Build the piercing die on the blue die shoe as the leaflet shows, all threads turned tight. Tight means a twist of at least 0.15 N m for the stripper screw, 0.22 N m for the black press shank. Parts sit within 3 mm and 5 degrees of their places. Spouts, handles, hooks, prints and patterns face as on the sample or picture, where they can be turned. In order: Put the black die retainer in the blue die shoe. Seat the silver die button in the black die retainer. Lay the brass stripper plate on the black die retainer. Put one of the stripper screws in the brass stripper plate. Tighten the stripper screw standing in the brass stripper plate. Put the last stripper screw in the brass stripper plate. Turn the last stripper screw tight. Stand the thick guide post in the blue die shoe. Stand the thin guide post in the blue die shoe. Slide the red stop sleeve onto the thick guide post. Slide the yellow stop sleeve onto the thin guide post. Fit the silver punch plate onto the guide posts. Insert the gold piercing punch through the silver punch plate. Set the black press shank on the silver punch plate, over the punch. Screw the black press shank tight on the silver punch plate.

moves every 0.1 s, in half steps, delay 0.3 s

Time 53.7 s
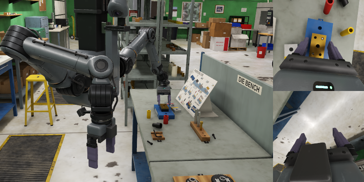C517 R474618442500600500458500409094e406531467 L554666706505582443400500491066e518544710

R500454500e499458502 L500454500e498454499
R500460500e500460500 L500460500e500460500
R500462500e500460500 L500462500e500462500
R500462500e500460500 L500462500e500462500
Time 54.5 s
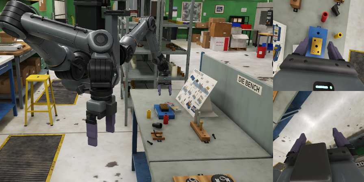C517 R474599442500600500458500409094e406513468 L554647706505582443400500491066e517525710

R500462500e501460498 L500462500e500460500
R500458500e500458500 L500458500e500458500
R500458500e500458500 L500458500e500458500
R500456500e500458500 L500458500e500456500
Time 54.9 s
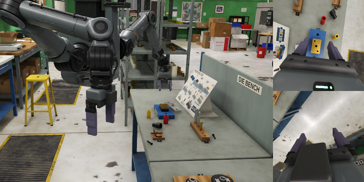C517 R474591442500600500458500409094e406504468 L554638706505582443400500491066e517517710

R500458500e500458500 L500458500e500458500
R500460500e500458500 L500460500e500458500
R500460500e500458500 L500460500e500458500
R500458500e500458500 L500458500e500458500
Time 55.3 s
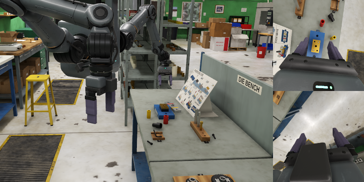C517 R474581442500600500458500409094e406495468 L554629706505582443400500491066e517507710

R500458500e500458500 L500458500e500458500
R500464500e501460498 L500464500e501462503
R500474500e501468496 L500476500e503472503
R500486500e501482496 L500486500e501484503
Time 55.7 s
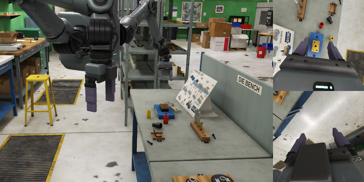C517 R474572442500600500458500409094e406486468 L554620706505582443400500491066e517498710

hold
hold
hold
B500500493
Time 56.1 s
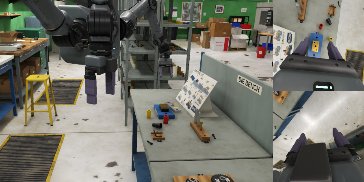C517 R474567442500600500458500409094e406479467 L554615706505582443400500491066e518492711

B499502478
B499504460
B499505448
B499505444
B499504448
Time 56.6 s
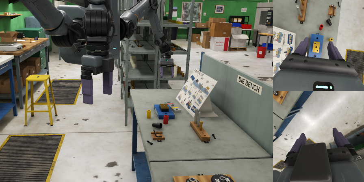C517 R468567441500600500454500411094e398479471 L559615702503582443400500495066e525492707

B499503460
B500502479
hold
hold
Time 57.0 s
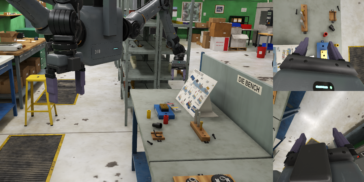C517 R446567442500600500442500419094e384479479 L575615686494582443400500509066e539492697

hold
hold
hold
hold
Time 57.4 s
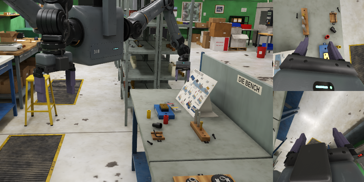C517 R441567442500600500439500421094e380479482 L578615682492582443401500513066e543492694

R500500500 L494506498499498502500
L482522496500490506500
L467544491498482512500
L449562483495476520500e495542528
L431578473497470527500e493554533
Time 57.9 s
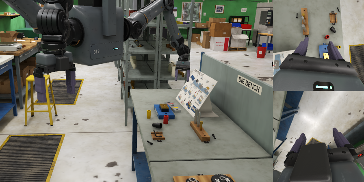C517 R441567442500600500439500421094e380479482 L578615682492582443401499513066e543492694

L413594458497466533500e495566534
L394602439497464539500e498580531
L376602422499464546500e500590525
L361598406502468551500e505596516
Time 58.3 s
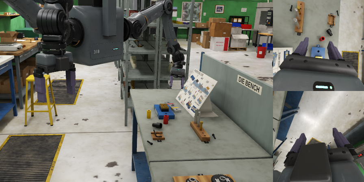C517 R441567442500600500439500421094e380479482 L567628678491579440401485495066e542501700

L351586392503474554500e505600510
L341570383505482554500
L337548382507490553500
L337528390511496550500
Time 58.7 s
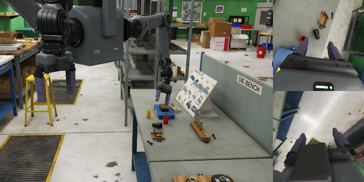C517 R441567442500600500439500421094e380479482 L541650662481574435417453471066e543520705

L345512401512502546500e518590466
L357498418512508540500e523580457
L378486436513512532500e522566455
L393480455512514527500e519554458
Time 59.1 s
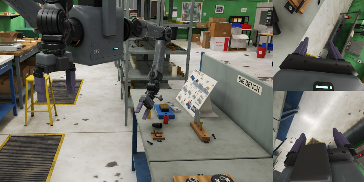C517 R441567442500600500439500421094e380479482 L501662633456564437448425460066e546548700

L413482469510514520500e515544461
L435484480508512515500e511534468
L457488490505508510500e510520476
L480494497503504505500
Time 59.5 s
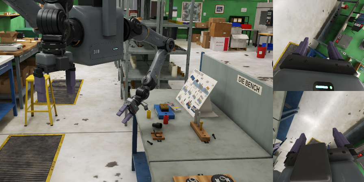C517 R441567442500600500439500421094e380479482 L475659620437556447463418457066e550561691

L494498500
hold
hold
hold
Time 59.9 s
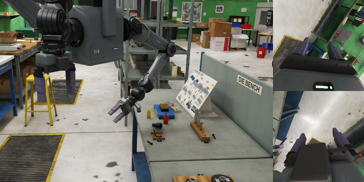C517 R441567442500600500439500421094e380479482 L467657618431554452466417456066e551564688

hold
L501498496500502500500
L499498489501504503500
L498496480501506504500
L498496474502510507500
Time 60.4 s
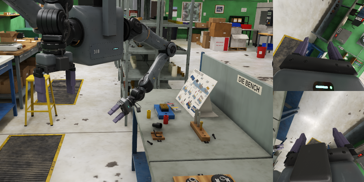C517 R441567442500600500439500421094e380479482 L466657618430554452466417456066e551564688

L500494468503514510500e524516453
L504492463505518510500e531516441
L508492463506522506500e533514433
L514492465509526505500e536510424
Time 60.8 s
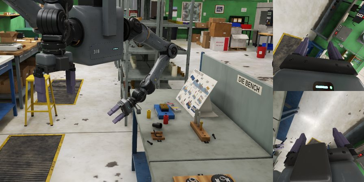C517 R441567442500600500439500421094e380479482 L466656613426551457467416457066e553566684

L522490467514530503500e538502412
L532488469520532498500e539492403
L543488472522532493500e539480397
L554488476525530487500e538468395
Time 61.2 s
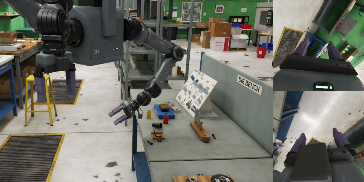C517 R441567442500600500439500421094e380479482 L468655606417549474464417458066e560569670

L568486481528530480500e533458391
L578482482530528472500e528446393
L587478481530524468500e521438395
L591472480529520463500e512432401
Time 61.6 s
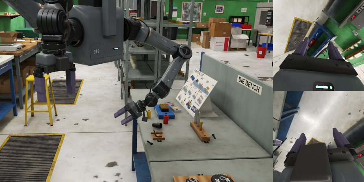C517 R441567442500600500439500421094e380479482 L479652600418557503448428454066e569565648

L592466483530518462500e505430411
L591464482528514461500e498428419
L586462483524510462500e493430428
L577460484518506464500e491434440
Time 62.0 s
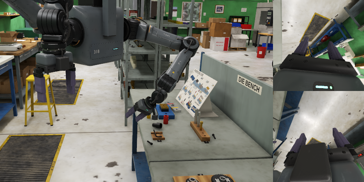C517 R441567442500600500439500421094e380479482 L498646596438572531425455452066e574551626

L563462488515504469500
L550468489513502475500
L537476491509502480500
L521486494506502489500
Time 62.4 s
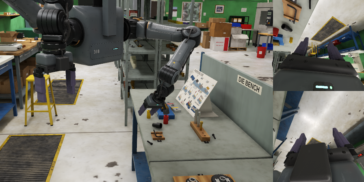C517 R441567442500600500439500421094e380479482 L517638592461580546414486451066e573536611

L509494499503500497500
L502498501501500498500
hold
hold
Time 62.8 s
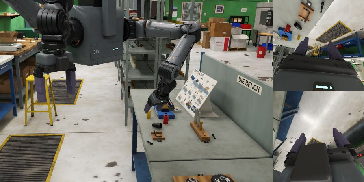C517 R441567442500600500439500421094e380479482 L523633591471581552412500452066e571530605

L500514500500500500463
L500532500
L498558499
L498582499e486554478
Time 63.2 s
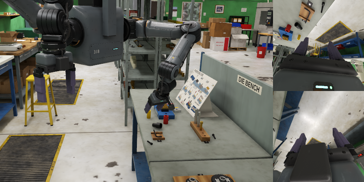C517 R441567442500600500439500421094e380479482 L524634591472581552412500452066e571530604

L497600501e480562477
L500606500e478578484
L500602500e477586494
L498592499e474574495
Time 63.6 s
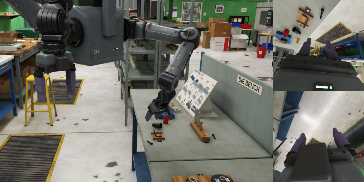C517 R441567442500600500439500421094e380479482 L523651591472581552412500452036e568541600

L500566500498500499500e480554497
L501540498e489540509
L502518501
hold
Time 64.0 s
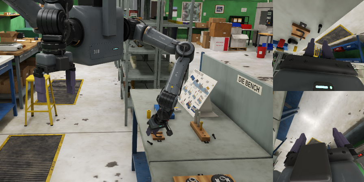C517 R441567442500600500439500421094e380479482 L523670591472581552412500452029e562557598

L501500498
hold
hold
hold
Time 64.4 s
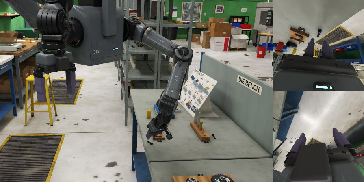C517 R441567442500600500439500421094e380479482 L523673591472581551412500452029e562560599

hold
L500510500
L501520503
L501530503
L501534503
L499530502
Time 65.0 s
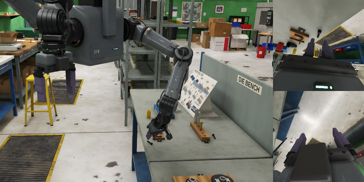C517 R441567442500600500439500421094e380479482 L523674591472581551412500452029e561562599

L500520500e489520501
L500510500e494514504
hold
hold
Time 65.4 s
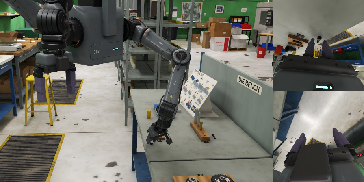C517 R441567442500600500439500421094e380479482 L523680591472581551412500452029e559565598

L500500500499500502471
hold
hold
hold
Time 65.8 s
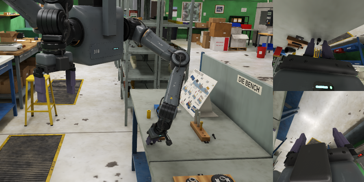C517 R441567442500600500439500421094e380479482 L523681591472581551412500452029e558567599

hold
hold
hold
hold
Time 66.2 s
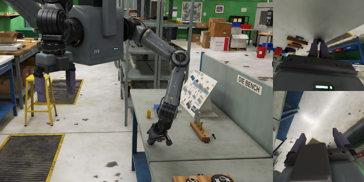C517 R441567442500600500439500421094e380479482 L523681591471581551412499452012e558567599

L500490500
L501478503497496497500
L504470512492488493500
L509466524488482492500
L512472540484478490500
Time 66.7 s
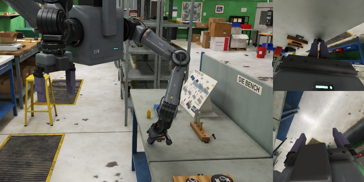C517 R441567442500600500439500421094e380479482 L523680591471581551412499452012e558567599

L514480551481474487500e546478621
L516484560482472485500e534486638
L517486563482472485500
L519488561482472483500
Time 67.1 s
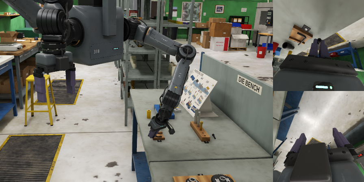C517 R441567442500600500439500421094e380479482 L525674598471588538420500440012e568560613

L520488560483472482500
L519488561486472480500
L519488563486472480500e474482628
L521486564486472478500e463478627
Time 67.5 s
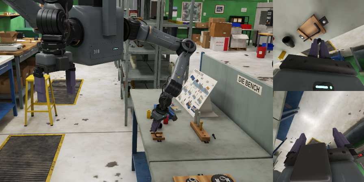C517 R441567442500600500439500421094e380479482 L529671611477595520435500424012e573556642

L522486565488472479500e456472616
L523486563489472477500e448470609
L521488564491472478500e439472604
L520486566491472478500
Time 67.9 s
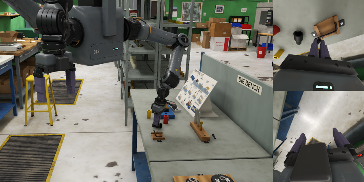C517 R441567442500600500439500421094e380479482 L534667625490599506453500412012e568551670

L524486565493472477500
L524484565494472475500
L522484567496472475500
L521484568496474475500
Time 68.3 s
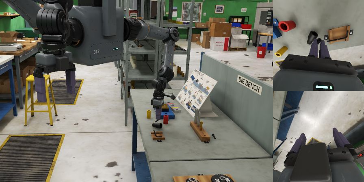C517 R441567442500600500439500421094e380479482 L539664641509600498476500403012e552541696

L524484567498474476500
L524484567500472475500e481474519
L524484567500472475500e493482508
L523484569500472475500e497492503
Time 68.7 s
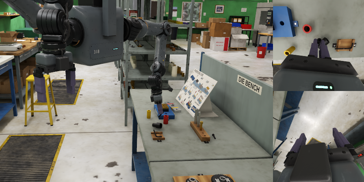C517 R441567442500600500439500421094e380479482 L543661654525597499493500400012e544535705

L524482572503472473500e499500502
L524480572505472474500e505506497
L522482571506472475500
L521482570508472475500
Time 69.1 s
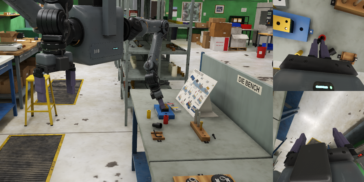C517 R441567442500600500439500421094e380479482 L548657670542591506515500401012e540530708

L521484570508472475500
L522490573510472476500
L521498570510472478500
L513514555511474480500
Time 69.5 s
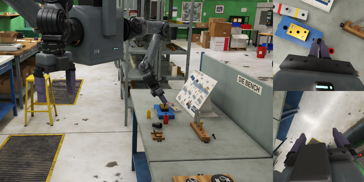C517 R441567442500600500439500421094e380479482 L553653686555581521536501407012e541532707

L509526537510478484500
L505526516508486490500
L502518507504492493500
L499510502
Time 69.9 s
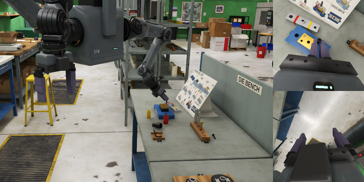C517 R441567442500600500439500421094e380479482 L556655699561569539554500416012e543539704

hold
hold
hold
hold
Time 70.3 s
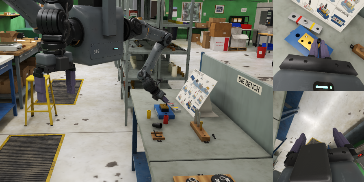C517 R441567442500600500439500421094e380479482 L557658701561566544558500419012e545547701

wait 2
L501508503
L503516503499498497500
L501518503
L499516502
L500518500
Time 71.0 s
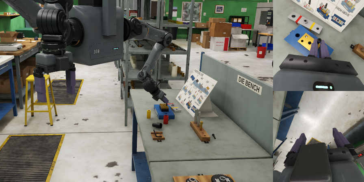C517 R441567442500600500439500421094e380479482 L557659701562566544558500419012e545547701

L500522500
L500520500
L498516499
L500510500
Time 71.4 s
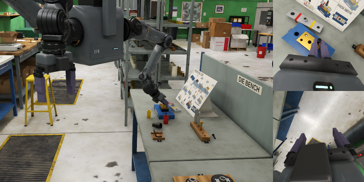C517 R441567442500600500439500421094e380479482 L557663701562565544559499419012e546550700

hold
hold
hold
L500500500500500500515
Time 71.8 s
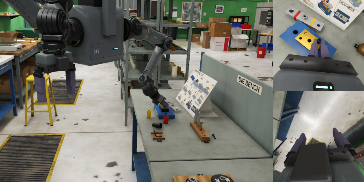C517 R441567442500600500439500421094e380479482 L557666701562565544559499419012e546553699

hold
hold
hold
hold
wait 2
